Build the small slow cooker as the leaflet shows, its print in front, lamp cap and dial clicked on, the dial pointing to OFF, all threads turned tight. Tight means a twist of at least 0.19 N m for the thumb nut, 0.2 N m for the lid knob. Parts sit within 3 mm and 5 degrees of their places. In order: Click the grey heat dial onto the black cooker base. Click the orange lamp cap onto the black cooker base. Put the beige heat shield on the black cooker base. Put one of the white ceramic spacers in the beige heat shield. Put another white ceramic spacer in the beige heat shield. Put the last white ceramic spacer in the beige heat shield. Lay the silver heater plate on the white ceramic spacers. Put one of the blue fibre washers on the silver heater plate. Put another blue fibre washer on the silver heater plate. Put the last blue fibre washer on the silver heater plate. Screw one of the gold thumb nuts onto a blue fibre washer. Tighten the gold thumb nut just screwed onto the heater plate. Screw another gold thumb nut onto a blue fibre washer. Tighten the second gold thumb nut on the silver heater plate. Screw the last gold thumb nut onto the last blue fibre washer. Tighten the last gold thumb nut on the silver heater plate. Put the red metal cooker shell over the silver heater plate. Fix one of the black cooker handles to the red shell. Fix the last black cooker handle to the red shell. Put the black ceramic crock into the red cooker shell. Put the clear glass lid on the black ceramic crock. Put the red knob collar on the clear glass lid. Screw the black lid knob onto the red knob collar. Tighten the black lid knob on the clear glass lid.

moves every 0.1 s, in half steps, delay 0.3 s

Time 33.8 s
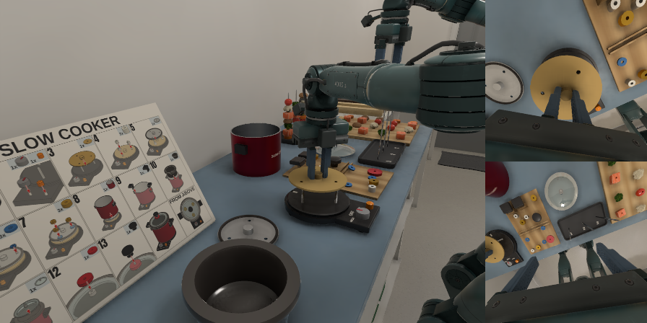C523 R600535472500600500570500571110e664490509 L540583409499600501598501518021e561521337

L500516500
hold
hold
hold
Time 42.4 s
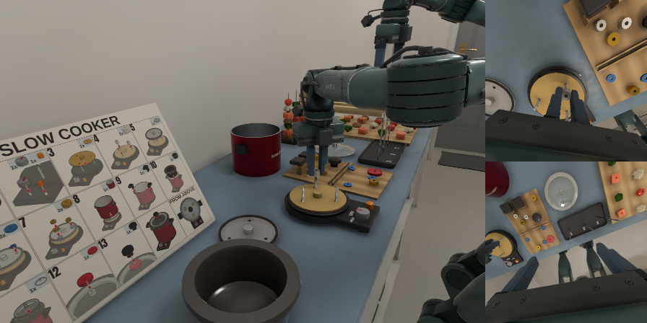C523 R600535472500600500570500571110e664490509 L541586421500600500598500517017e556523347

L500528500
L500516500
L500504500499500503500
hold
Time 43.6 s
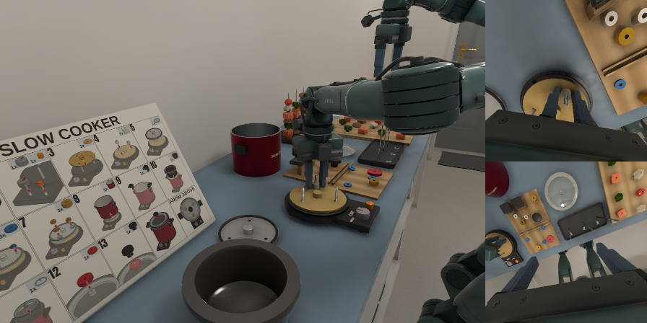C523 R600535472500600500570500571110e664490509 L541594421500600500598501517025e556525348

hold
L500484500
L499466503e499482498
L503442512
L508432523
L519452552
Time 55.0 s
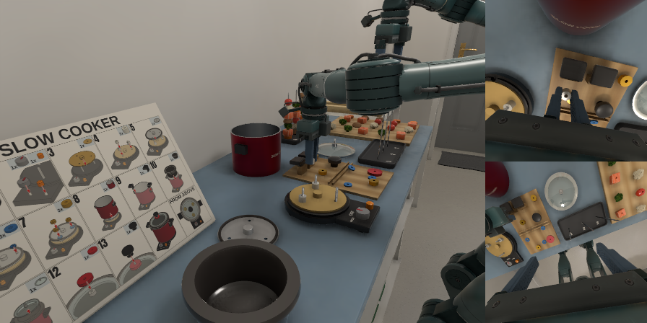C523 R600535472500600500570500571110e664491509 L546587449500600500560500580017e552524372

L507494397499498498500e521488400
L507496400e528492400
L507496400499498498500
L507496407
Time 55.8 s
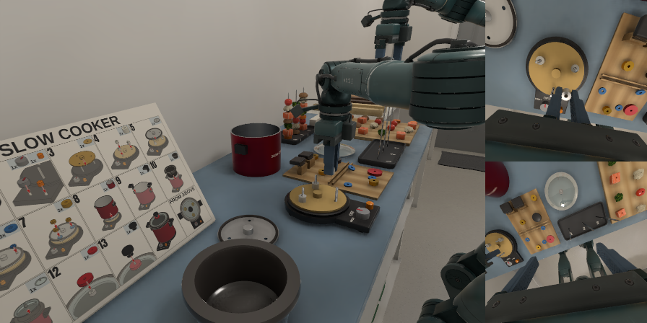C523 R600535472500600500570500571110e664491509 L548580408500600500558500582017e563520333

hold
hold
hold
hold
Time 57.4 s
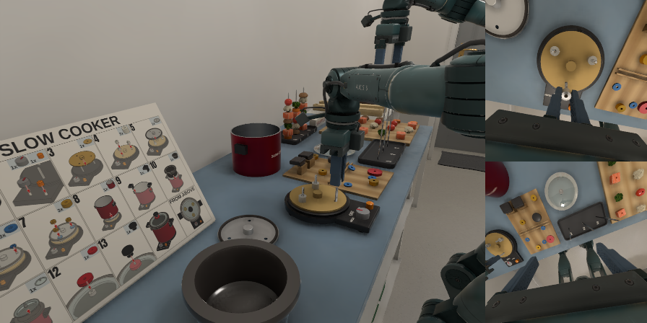C523 R600535472500600500570500571110e664491509 L549584403500600500557500582017e564521330

L500538500501500502500
L500538500
L500528500
L500514500
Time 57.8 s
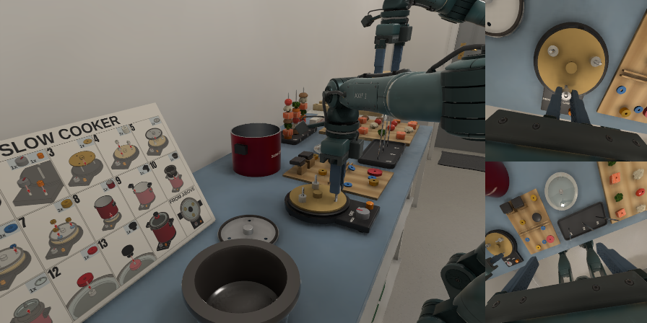C523 R600535472500600500570500571110e664491509 L549590404500600500557500582017e564522331

hold
hold
L500500500500500500510
L500500500500500500508
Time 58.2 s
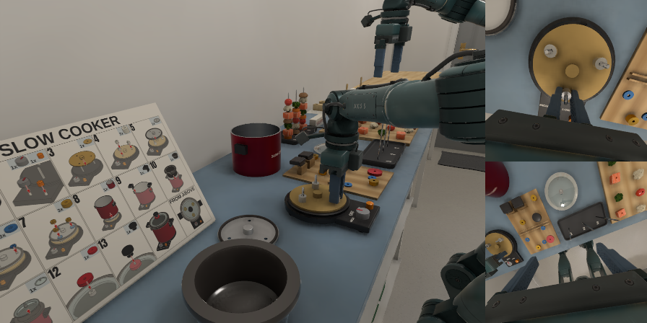C523 R600535472500600500570500571110e664491509 L549594404499600500557500582017e564523331

hold
hold
hold
hold
L500482500
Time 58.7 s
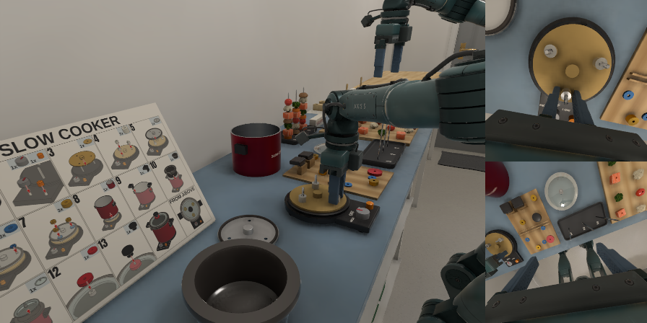C523 R600535472500600500570500571110e664491509 L549594404499600500557500582025e564523331

L497462499
L488438496
L473430491499500498509
L442448480
L417478471
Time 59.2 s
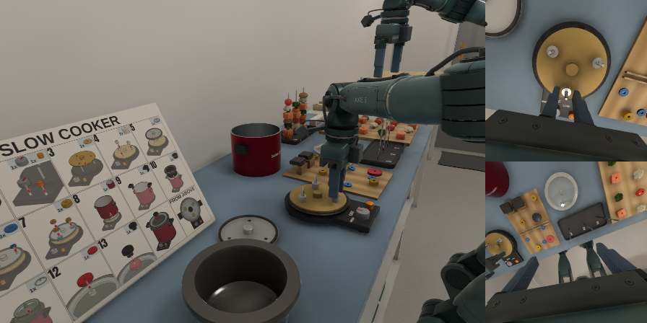C523 R600535472500600500570500571110e664491509 L548587403499600500557500582025e565521330

L403496465
L401500464
L402500466e487496516
L402502466e485496524
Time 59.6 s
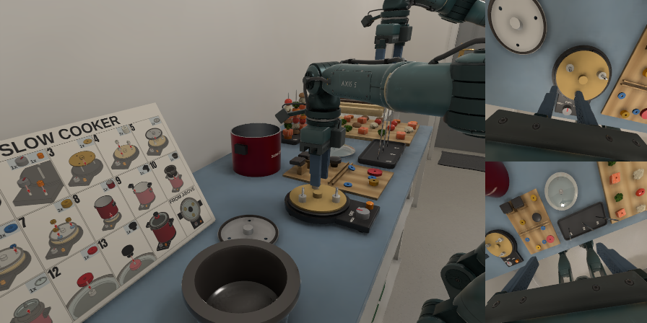C523 R600535472500600500570500571110e664491509 L533580398500600500557500582034e565520329

L402510466e482500531
L406524468e479504537
L418544472
L435560478
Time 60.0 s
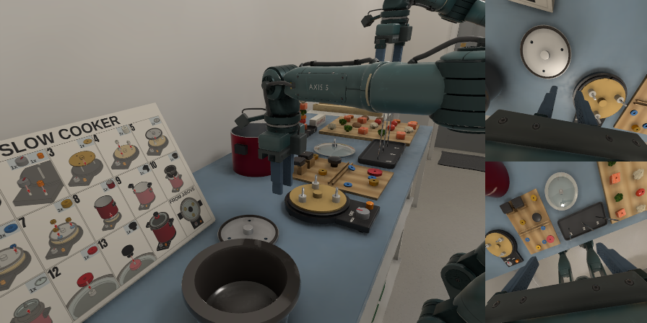C523 R600535472499600500570500571110e664491509 L509581390500600500557500582034e562520334

L462560486
L485546495
L497524499
hold
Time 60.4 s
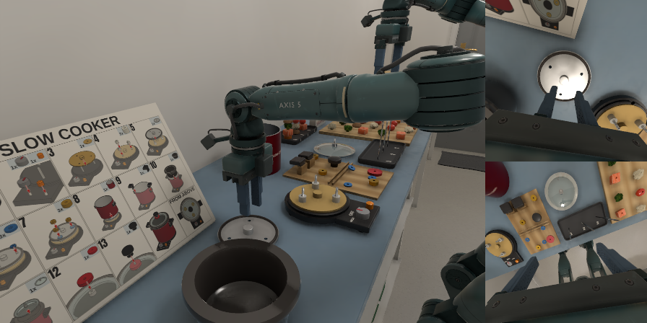C523 R600535472500600500570500571110e664491509 L498591386501600500557500582034e558523342

L500502500
hold
hold
hold
L500508500
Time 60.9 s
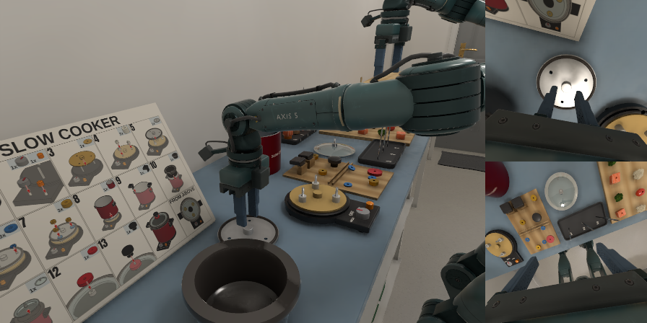C523 R600535472500600500570500571110e664491509 L498594386500600500557500582034e558524343

L499516503
L499526503502500499500
L498530501
L499526498
L500516500
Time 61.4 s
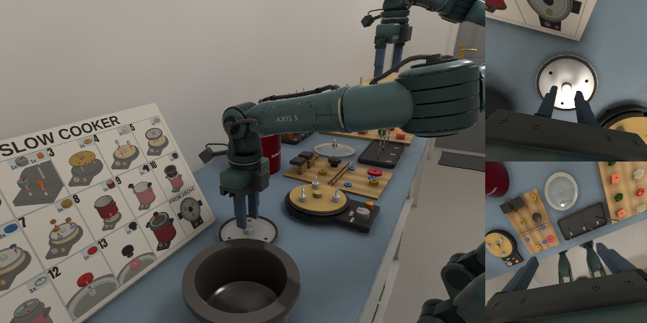C523 R600535472500600500570500571110e664491509 L498596386500600500557500582034e558525344

L500508500
L500504500
hold
L501500502500500500466
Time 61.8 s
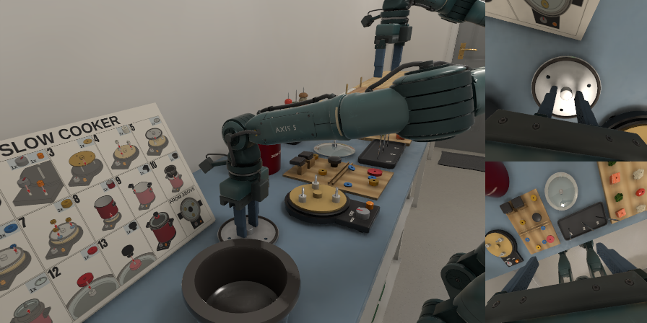C523 R600535472500600500570500571110e664491509 L498601386500600501557499582034e557526344

hold
hold
hold
hold
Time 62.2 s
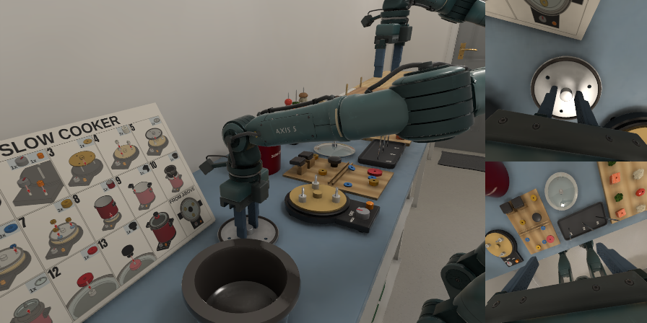C523 R600535472500600500570500571110e664491509 L498601386500600501557499582025e557526344

hold
L500484500
L503466501
L512440507
L526424514
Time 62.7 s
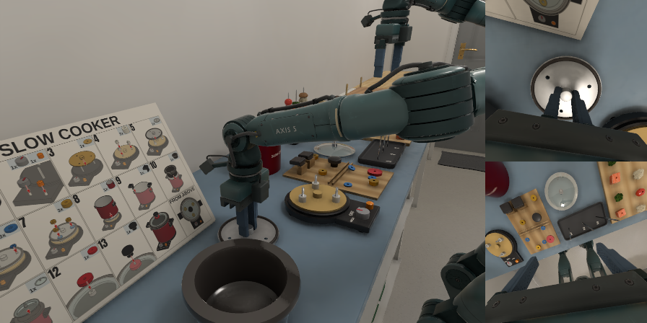C523 R600535472500600500570500571110e664491509 L498601386501600501557499582021e558526344

L544426524
L561440532
L576458539
L583472544
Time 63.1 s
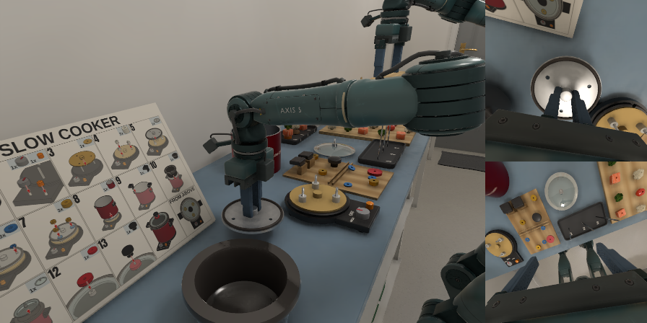C523 R600535472500600500570500571110e664491509 L503587389500600501557500582021e559522339

L582484545499500498500
L577494541e501492494
L560500530
L539500520
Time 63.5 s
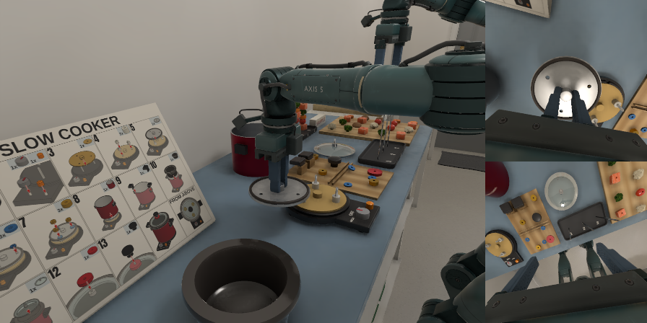C523 R600535472500600500570500571110e664491509 L519580398500600500557500582021e562521335

L519500511
hold
hold
hold
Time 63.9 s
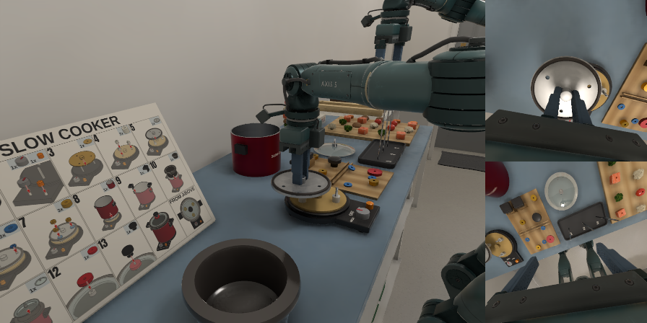C523 R600535472500600500570500571110e664490510 L529580402500600500557500582021e562520334

L512500507
L525500517
L539500527
L547502532
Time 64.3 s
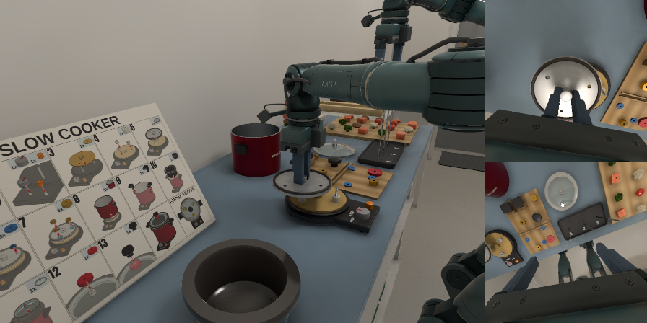C523 R600535472500600500570500571110e664490510 L529580403500600500557500582021e562520335

L542508528
L529514519
L515516509
L504516502
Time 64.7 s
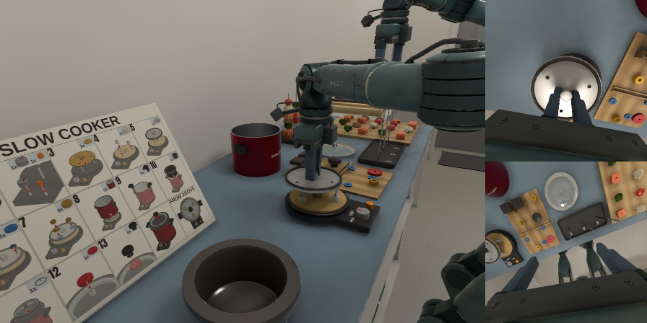C523 R600535472500600500570500571110e664490510 L539581409500600500557500582021e561521337

L500516500501500502500
L500516500
hold
L500502500
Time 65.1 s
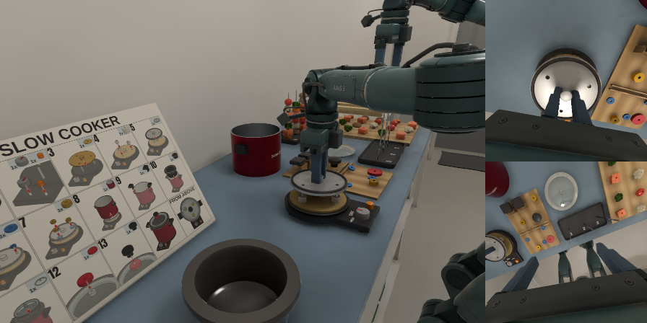C523 R600535472500600500570500571110e664490510 L540585410500600501557500582021e560522337

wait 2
L500506500
L500512500
L500516500
L500514500
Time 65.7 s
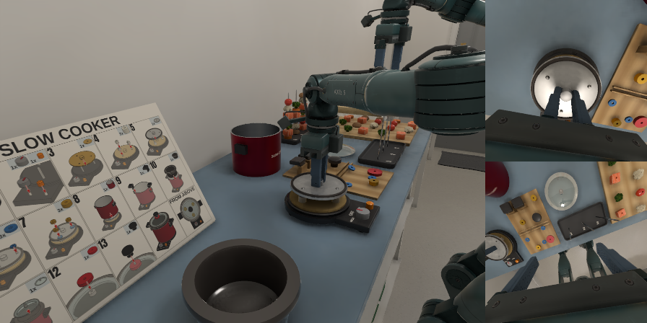C523 R600535472500600500570500571110e664490510 L540586410500600501557500582021e560522337

hold
hold
L500500500
hold
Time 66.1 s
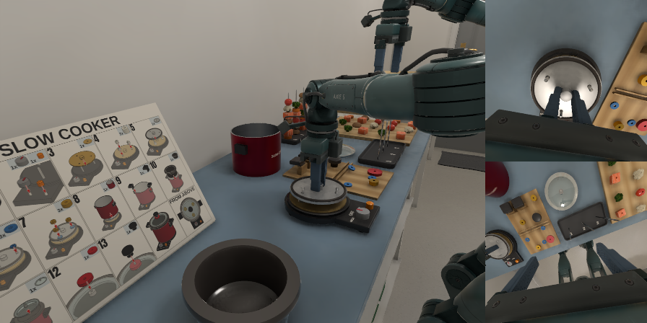C523 R600535472500600500570500571110e664490510 L540590410500600501557500582021e560523338

L500500500500500500513
hold
hold
hold
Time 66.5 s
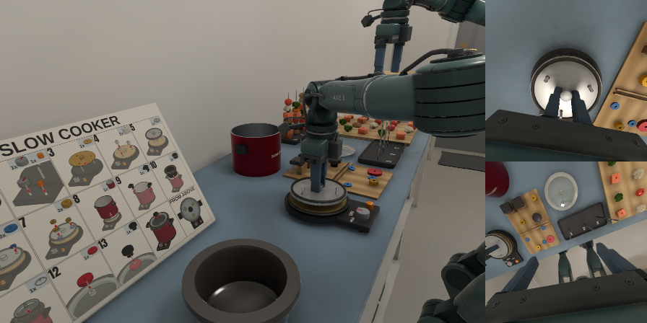C523 R600535472500600500570500571110e664490510 L540590410500600501557500582026e560523338

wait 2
L500484500
L505466504
L524458522
L546464544500502500495e485490529
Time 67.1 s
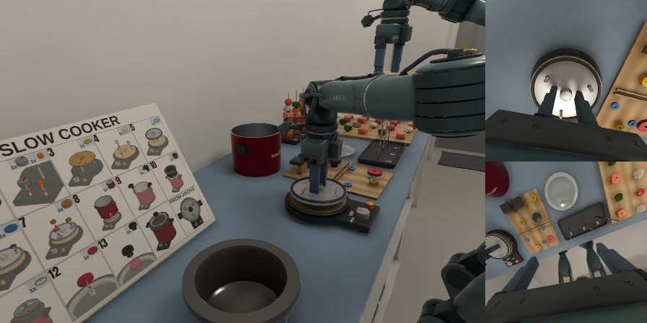C523 R600535472500600500570500571110e664490510 L540589410500600501557500582034e560523337

L561478561e479494549
L570494567497502499500e476498559
L571510568497504499500e476504570
L567522566e480510568
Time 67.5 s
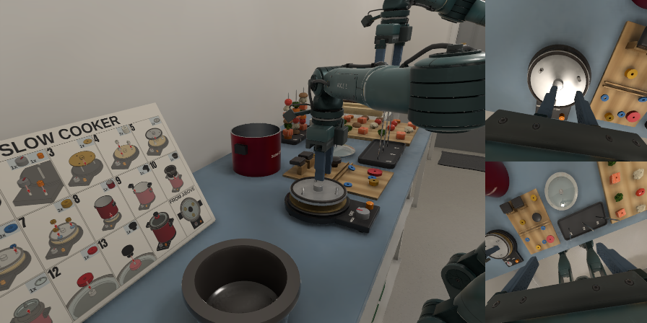C523 R600535472500600500570500571110e664491509 L548581418500600501558500581029e558521343

L558544556e486520559
L543564541e491526549
L523560521
L507544507
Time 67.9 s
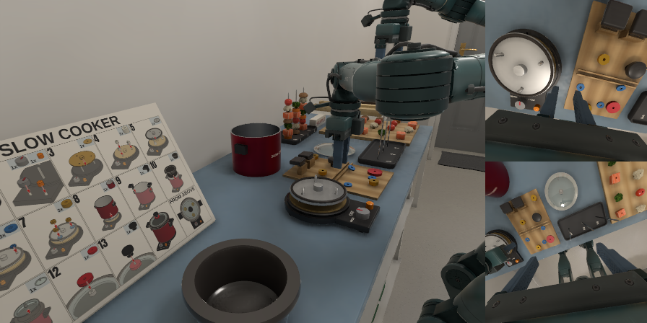C523 R600535472500600500570500571110e664491509 L561584430500600500560500580029e554523357

L501522502
hold
L500500500
hold
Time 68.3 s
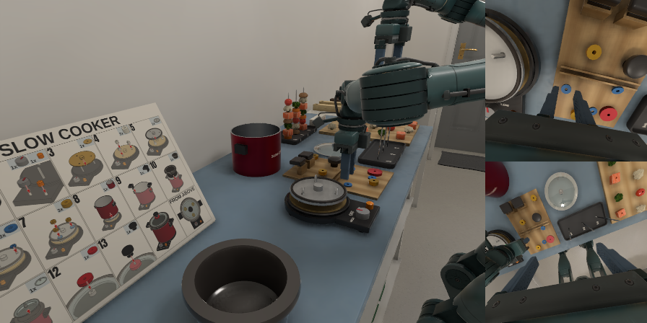C523 R600535472500600500570500571110e664491509 L566595434500600500559500581029e553527361

L500502500
L500510500500502500500
L502518499
L502522499
L500520500
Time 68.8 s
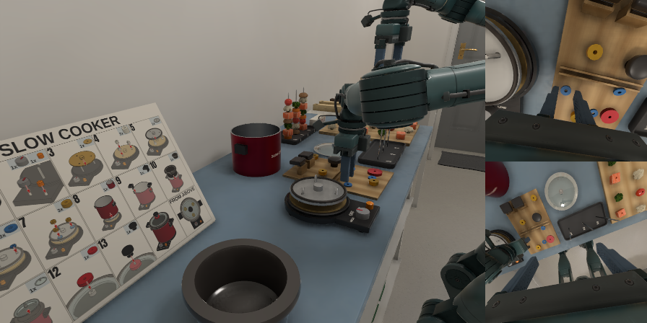C523 R600535472500600500570500571110e664491509 L566596434500600500559500580029e553527361

L500512500
L500504500
hold
L500500500500500500471
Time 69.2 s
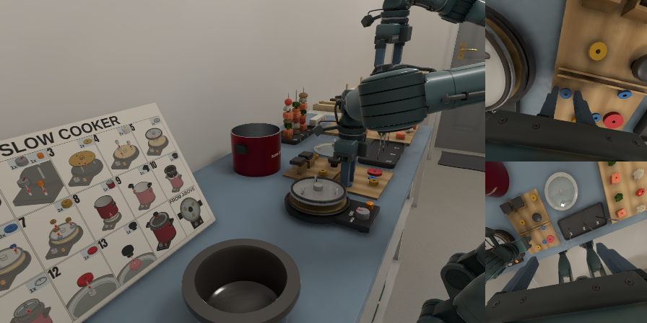C523 R600535472500600500570500571110e664491509 L566600434500600500560500580029e553529362

hold
hold
hold
hold
hold
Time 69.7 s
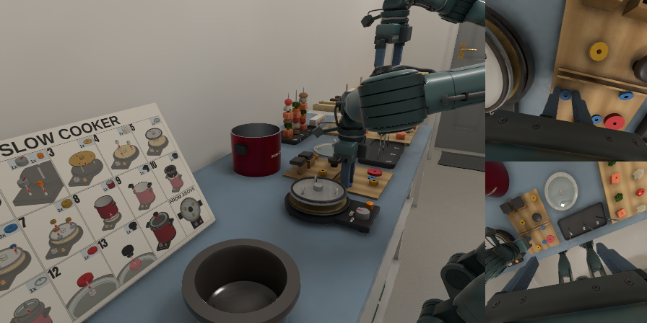C523 R600535472500600500570500571110e664491509 L566601434500600500560500580021e553529362

L499480498
L497458495
L485436477
L471430452500498500500
L456442428
